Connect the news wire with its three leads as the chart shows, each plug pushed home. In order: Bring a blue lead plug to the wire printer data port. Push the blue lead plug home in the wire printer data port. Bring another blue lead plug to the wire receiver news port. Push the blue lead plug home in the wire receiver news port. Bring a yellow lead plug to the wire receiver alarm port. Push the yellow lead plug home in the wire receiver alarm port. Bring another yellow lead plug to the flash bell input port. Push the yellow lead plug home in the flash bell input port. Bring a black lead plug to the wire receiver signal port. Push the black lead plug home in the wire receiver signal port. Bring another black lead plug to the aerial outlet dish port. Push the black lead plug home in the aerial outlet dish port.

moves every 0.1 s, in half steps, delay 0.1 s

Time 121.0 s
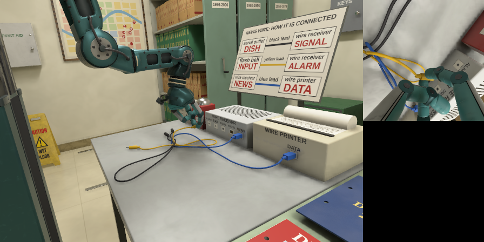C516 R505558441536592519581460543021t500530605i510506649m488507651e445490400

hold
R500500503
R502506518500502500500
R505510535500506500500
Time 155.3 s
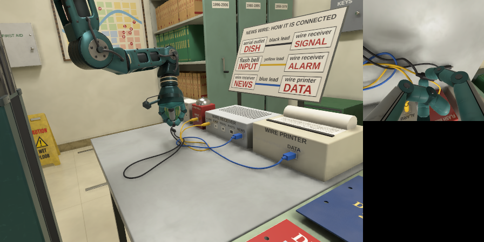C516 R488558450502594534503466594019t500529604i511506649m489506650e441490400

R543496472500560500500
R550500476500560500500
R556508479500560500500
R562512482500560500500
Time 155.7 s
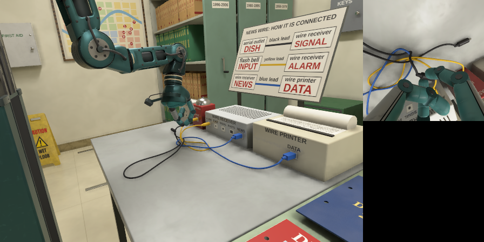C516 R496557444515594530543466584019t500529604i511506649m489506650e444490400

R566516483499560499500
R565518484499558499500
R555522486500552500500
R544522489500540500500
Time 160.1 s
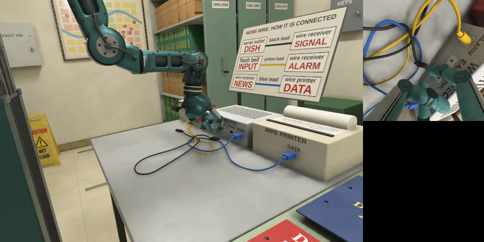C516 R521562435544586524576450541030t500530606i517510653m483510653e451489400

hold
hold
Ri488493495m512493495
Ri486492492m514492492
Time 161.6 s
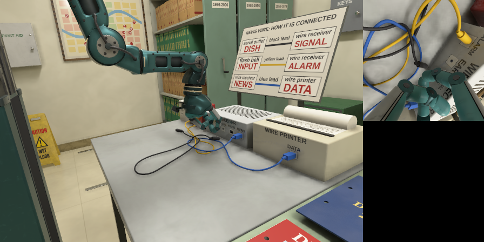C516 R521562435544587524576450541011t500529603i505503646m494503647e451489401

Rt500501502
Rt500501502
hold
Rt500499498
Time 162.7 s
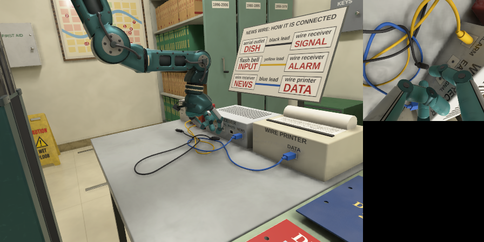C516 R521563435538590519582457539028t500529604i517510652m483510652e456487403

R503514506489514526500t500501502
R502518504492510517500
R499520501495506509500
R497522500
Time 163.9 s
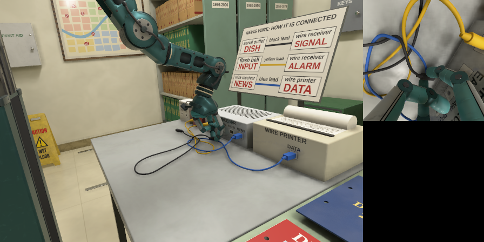C516 R521569437522597507592477531021t500530606i512507651m488507651e472480411

Ri486492491m514492491
hold
Rt500500499
Rt500499498
hold
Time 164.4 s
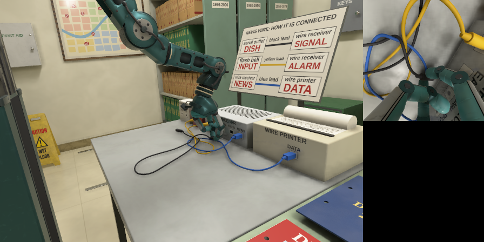C516 R521569437522597507592477531020t500529604i511507650m489507650e472480411

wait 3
Rt500501501
Rt500501502
hold
Rt500499498
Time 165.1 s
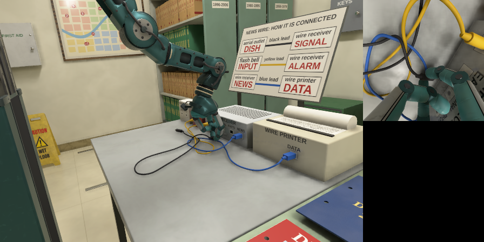C516 R521569437522597507592477531020t500529604i511507650m489507650e472480411

hold
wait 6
R494486497
R489474497501500499500
R484476502505492489500
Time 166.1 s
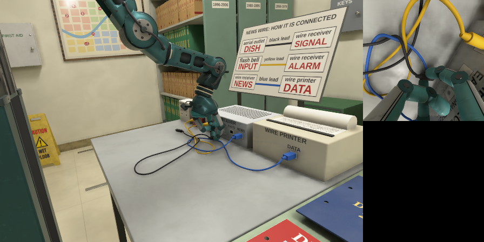C516 R520567436522597507592477531020t500528603i511507650m489507650e469482410

R483484506509484479500
R480490509512480473500
R482492510512480473500
R487496507508488483500
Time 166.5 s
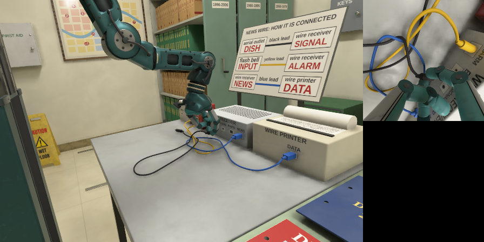C516 R518564438532594515586465538020t500528603i511507650m489506650e458487405

hold
hold
hold
hold
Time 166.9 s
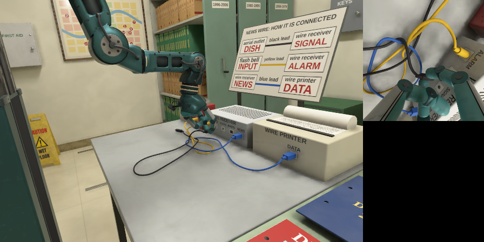C516 R516564439538590520581457541020t500528603i511507650m489506650e452488403

R505496491499500499500
R512492484
R516492480
R515494484
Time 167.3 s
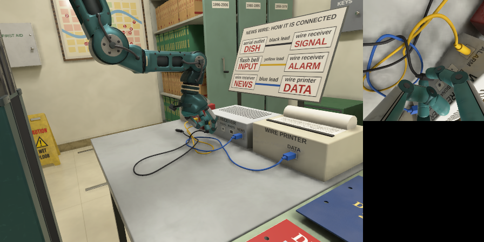C516 R518563437539590519580457541020t500528603i511507650m489506650e453488402

R513498493
R513500501
R520500511
R529498516
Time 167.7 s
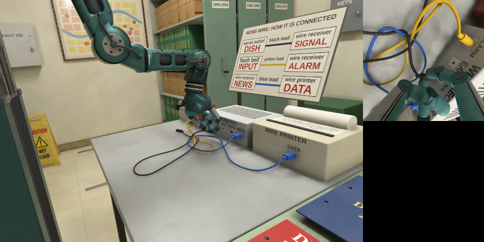C516 R520562435539590519580457541020t500528603i511507650m489506650e454488403

R526498514
R514500508
R509500505
R509498505
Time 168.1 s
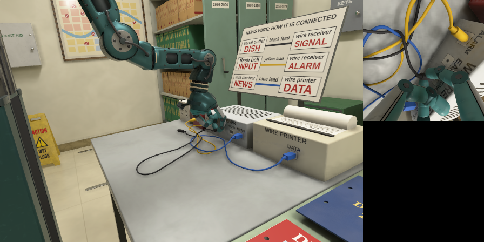C516 R524562437538590519581457541019t500528603i511507650m489506650e459486405

R510498507
R511498505
hold
hold
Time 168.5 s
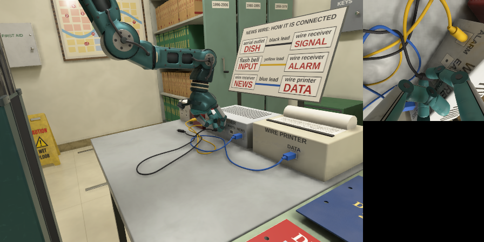C516 R525562438538590519581457541019t500528603i511507650m489506650e460486405

hold
R510498504
R513498504
hold
hold
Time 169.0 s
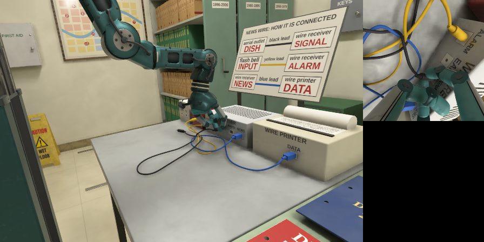C516 R525562438538591519581458541019t500528603i511507650m489506650e460486406

hold
Rt500500499i504502499m497502499
Ri507504499m493504499
hold
Rt500500501i508505501m492505501
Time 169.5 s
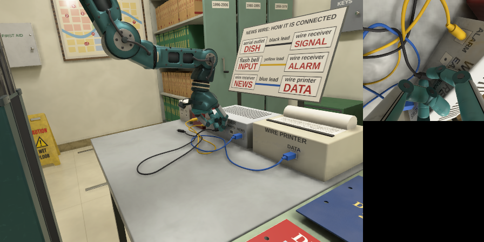C516 R526562438539590519580457541022t500528603i514508649m488507648e461486406

Ri506504503m496502502
Rt500501502i506503504m499501502
Rt500501502i502501503
Rt500501502i500500502
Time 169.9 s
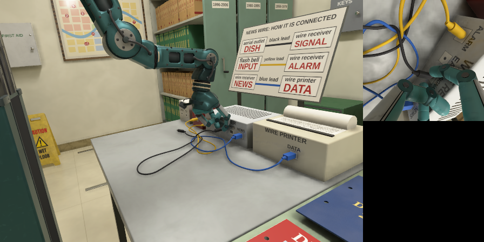C516 R526562438539590519580457541032t500529604i519511651m481511650e461486406

Rt500500502i499499502
R501500501t500500501i498499502
Ri498499501
Ri498499499
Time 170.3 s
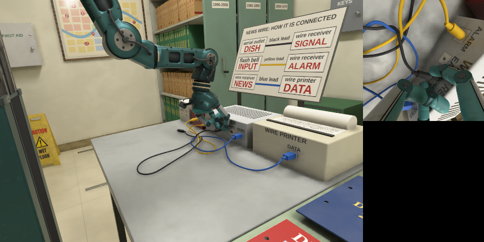C516 R526562438539590520580457541031t500529606i517510653m481511651e461486406

R499500499i500500497
R489504495501498496500i504502498
R477506489504498493500i503502498
R471508487505496491500i501501501m501499501
R473506488505496491500
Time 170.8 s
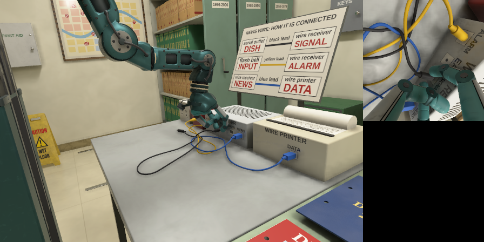C516 R524563437541588521578453541031t500529606i518511650m482511651e455488403

R483506492i499499502m501499501
hold
Rm501500501
hold
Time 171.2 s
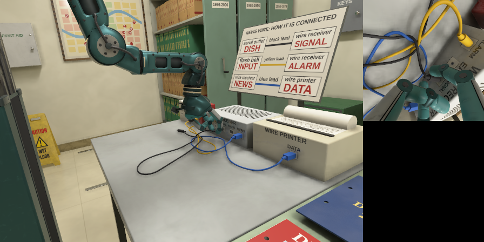C516 R521563436544587524576450541030t500529606i518510652m483510652e452489401

Ri493496501m507496501
Ri486492492m514492492
Ri486492492m514492492
Ri486492491m514492491
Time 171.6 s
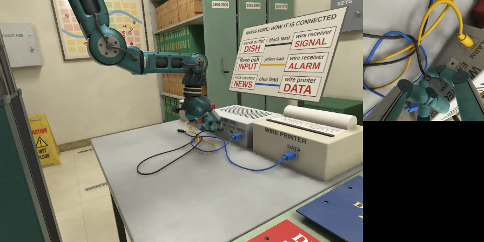C516 R521563436544587524576450541018t500529606i510506650m490505650e452489401

Ri487492491m513492491
Rm513492491
Rt500500498
Rt500499497
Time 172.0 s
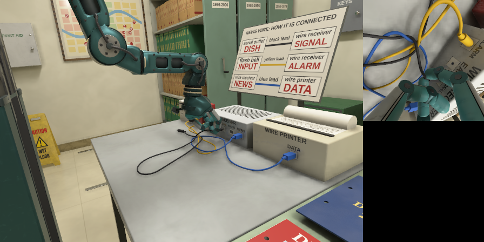C516 R521564436544587524576450541017t500529606i510506649m492505648e452489401

hold
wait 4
R503498500
R507498498
R513498501
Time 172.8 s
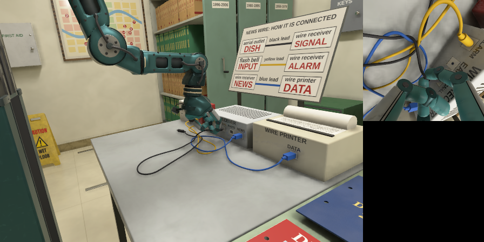C516 R521564436544587524576450541016t500528603i510506649m492505648e452489401

R517498505
R520496508t500500499
R524494512
R529494513
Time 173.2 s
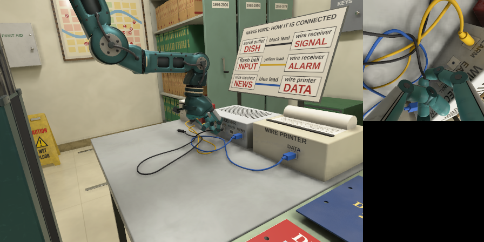C516 R522564435543587523577451542016t500528603i509505649m492505648e453488402

R533494515t500500501
R534494516
R533494518t500501502
hold
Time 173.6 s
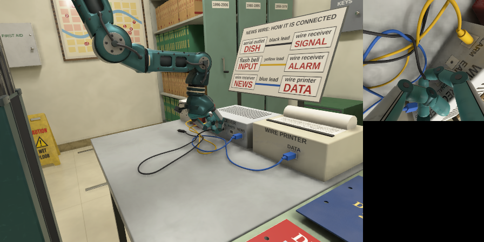C516 R523564436542588523577452542016t500528603i509505648m492505648e456488403

hold
R526494514
R519494509
R511496505503500494500
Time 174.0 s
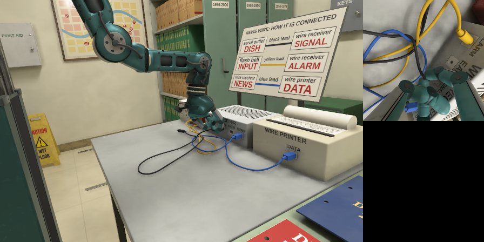C516 R523564436542588523577452542016t500529605i509505648m492505648e456487403

R504496501
R499498499
R494498494
R493500496
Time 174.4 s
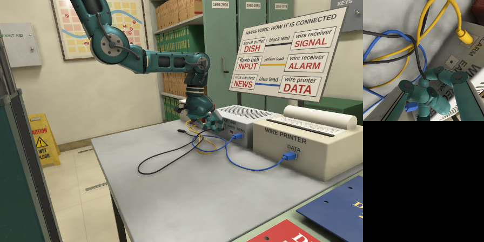C516 R523563436544587524576450542017t500529604i510506649m492505648e453488402

R493500496t500500501
hold
Rt500500502
Rt500500501i503502499m497502499
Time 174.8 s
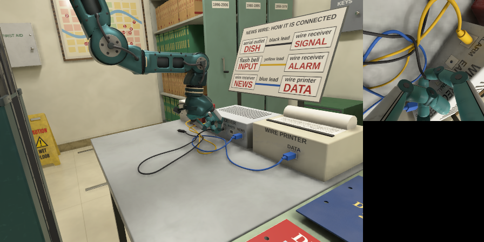C516 R522563436544586524576449541017t500529605i510506649m492505648e452489401

Rt500499498i507504499m493504499
hold
Ri507504499m493504499
Rt500500499i503502502m496503503
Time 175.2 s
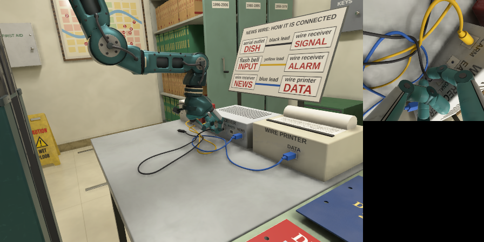C516 R522563435544586524576450541024t500529604i515509648m487507647e452489401

Ri499500503m500500503
Rt500500501i496498502m503498502
Rt500500501i497498502m502499502
Rt500501502i499499502m500500503
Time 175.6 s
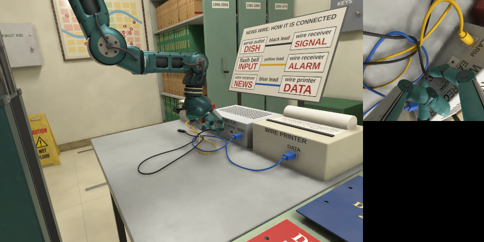C516 R522563435544586524576450541027t500529604i517510650m484509650e452489401

Rt500501502
hold
Rt500500501
hold
R499496499
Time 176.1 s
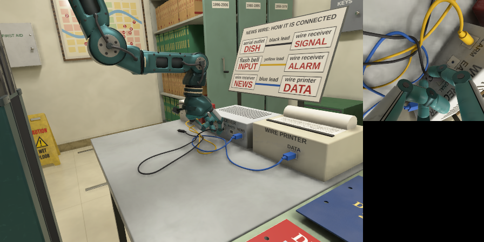C516 R522563435544586524576450541027t500530606i516509652m484509653e452489401

R489478497
R479460496500498500500
R476460505497480500500
R479472516494458500500
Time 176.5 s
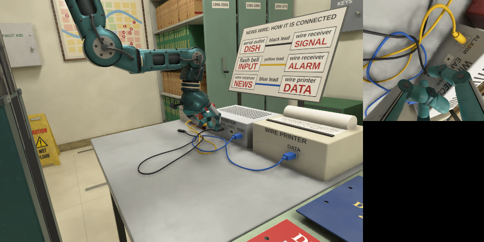C516 R519558435544586524575450543027t500529606i516509652m484509653e449489400

R481482526494444500500
R481484532494440500500
R480484533494440500500
R478482534494440500500
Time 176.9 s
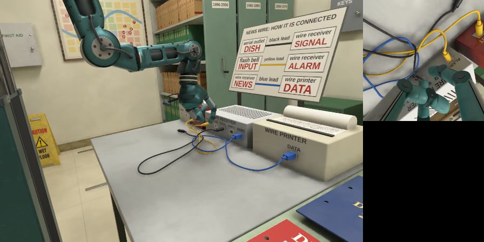C516 R514554440532588536553452570027t500529606i516509652m484509653e448490400

R478482532494440500500
R478484532493440502500
R477484533493442502500
R478484534494442500500
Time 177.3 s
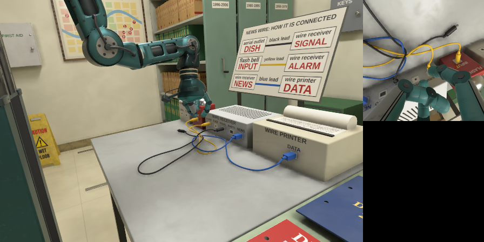C516 R509551447514590542519456588027t500529606i516509652m484509653e449489402

R478484534494440500500
R478484534494440500500
R478482534494440500500
R478482534494440500500
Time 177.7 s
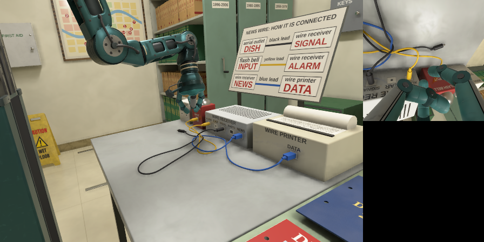C516 R504547454497591540481460590027t500529606i516509652m484509653e451488405

R478482534494440500500
R478484534494442500500
R477484536494442500500
R477484536494442500500
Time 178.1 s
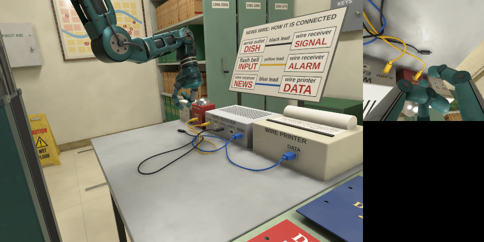C516 R499544461481593531446463576027t500529606i516509652m484509653e453487410

R480484533494446500500
R482488527494454500500
R490492516497472500500
hold
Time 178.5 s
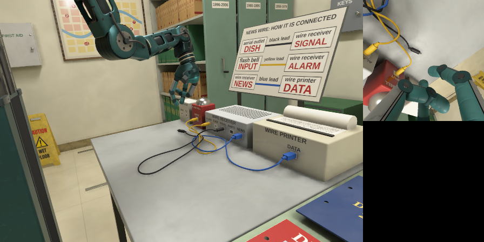C516 R495541467472594519422466553027t500529607i516509652m484509653e454485415

hold
hold
hold
R500510500e500510500
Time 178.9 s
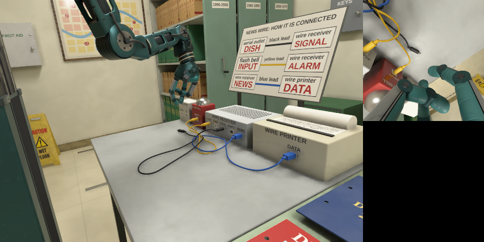C516 R495541467472594519421466552027t500529606i516509652m484509653e454485416

R499524501e500526500
R500542500e500540500
R500552500e499546499
R500556500e499546499
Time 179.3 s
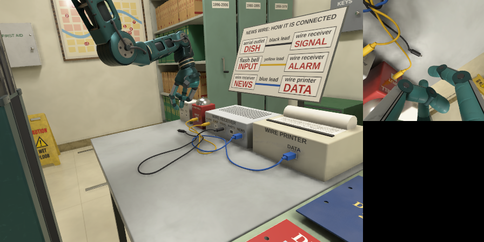C516 R495547467472594519421466552027t500529606i516509652m484509653e454490416

R500550500e500546500
R500546500e500546500
R500542500e500546500
R500532500e500544500
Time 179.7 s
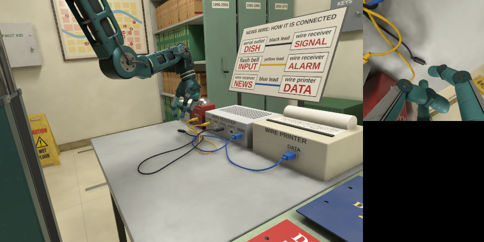C516 R495558467472594519422466552027t500529606i516509652m484509653e454499416

R500516500e500528500
hold
hold
hold
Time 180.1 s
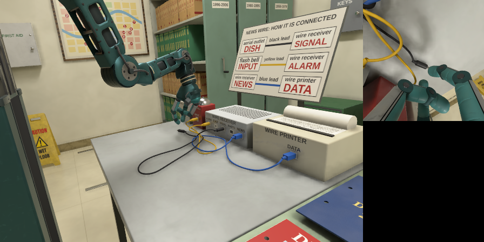C516 R495560467472594519421466552027t500529606i516509652m484509653e454505416

hold
R500526500500498500500
R501548501500496500500
R500554500
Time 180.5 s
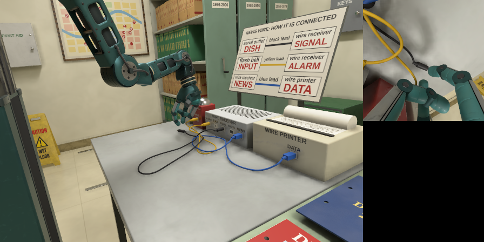C516 R495564467471594518421466551027t500529606i516509652m484509653e454505416

R501540501
R500522500
R500508500
R500504497500500500500
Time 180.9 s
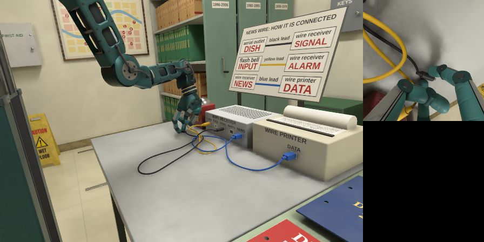C516 R495570468471594518421466550027t500529606i516509652m485509652e455505416

hold
Ri493496500m508496500
Ri486492492m514492492
hold
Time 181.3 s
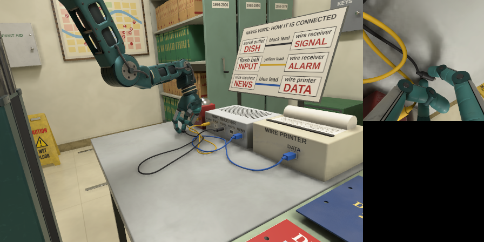C516 R495570468471594519420466550022t500529607i511506652m487507653e455505416

hold
Ri493496495m510494494
Ri493496496m509494495
Rt500500498
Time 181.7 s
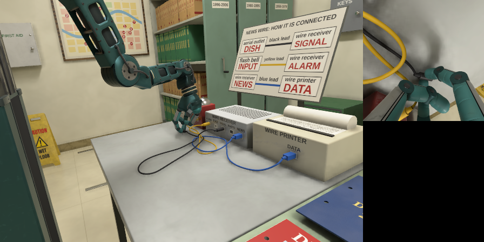C516 R495570468471594519421466550020t500529607i510506649m488507651e455505416

Rt500499497m509494495
Rm509494495
Rm509494495
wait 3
R497482503500504500500
R495464509501512501500
R492468520507528504500
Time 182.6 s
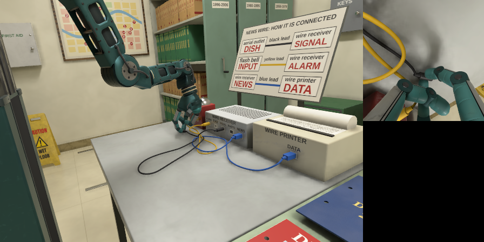C516 R495568468472594520422466552019t500528604i510506650m488507651e454505416

R488486527510546507500
R485498530512556508500
R482498533513558507500
R484500534514558508500
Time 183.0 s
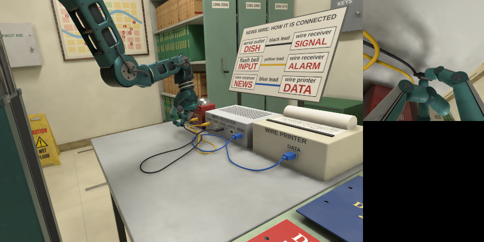C516 R493565473475591532439459568019t500528603i510506649m488507651e454505416

R484500534514558508500
R484500534513558510500
R482500536513558507500
R483500539512558508500
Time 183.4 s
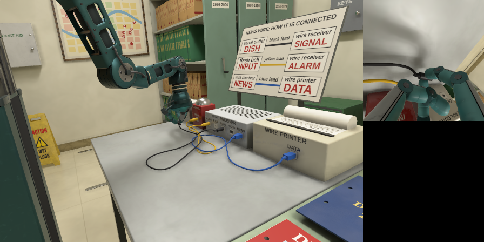C516 R489565481490586550478449583019t500528603i510506649m488507651e451506415

R481500537509560508500
R484498537502560507500
R483498539493558507500
R484498540487558507500
